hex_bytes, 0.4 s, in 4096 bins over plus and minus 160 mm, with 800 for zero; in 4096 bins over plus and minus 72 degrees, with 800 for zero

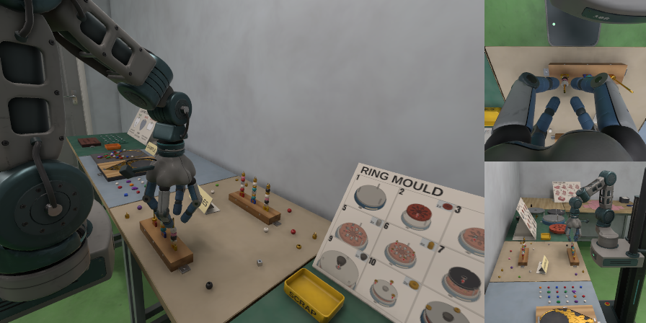R -151 316 510, 0 100 1, 7 -1 100, 36, tips 0 -28 157, 27 0 157, 0 27 158, -28 0 158. Base. Camera 442, 2 31 95, 100 -7 0

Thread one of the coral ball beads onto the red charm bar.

5F89C666C8097FC7F2C3F8008008007F3800800800800800800800800800800800
